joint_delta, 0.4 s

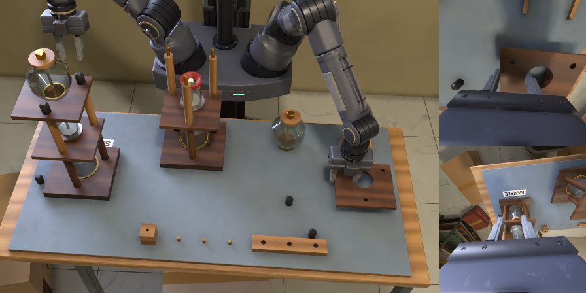R joints -66 -40 -46 105 -52 95 14, 315 -398 319, 26 0 -97, 0 100 0, 38. L joints -11 47 -49 88 20 49 -36, 493 375 63, 0 0 -100, 0 100 0, 52. Torso joints 505. Base. Camera 1317 86 1280, -60 -5 -80, -7 100 0

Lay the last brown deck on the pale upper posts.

L364390414539433589556490 B500500500
